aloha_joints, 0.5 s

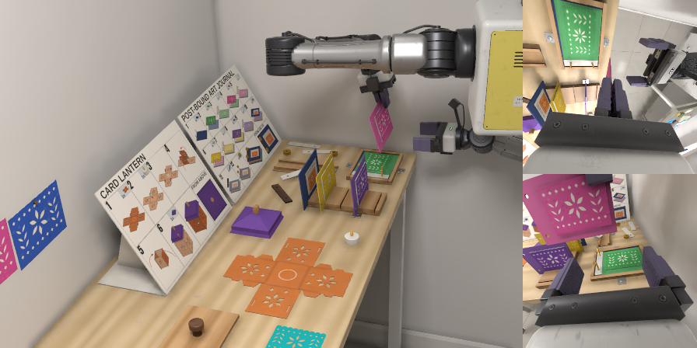R joints 16 2 -67 93 56 -15 139, 323 251 951, 21 97 -6, 98 -21 0, 94. L joints 61 84 -77 127 93 -69 26, 349 359 1045, -4 -30 -95, -21 -93 30, 4. Torso joints 446. Base. Camera -1720 342 1937, 86 16 -47, 15 -99 -6
[1.070, 1.473, -1.347, 2.208, 1.631, -1.212, 0.454, 0.04, 0.280, 0.031, -1.163, 1.627, 0.984, -0.262, 2.431, 1.00, 0.446, 0.000, 0.000, 0.000]

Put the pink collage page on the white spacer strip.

[1.006, 1.373, -1.311, 1.854, 2.088, -1.156, -0.019, 0.00, 0.280, 0.032, -1.163, 1.627, 0.984, -0.262, 2.431, 1.00, 0.446, 0.000, 0.000, 0.000]
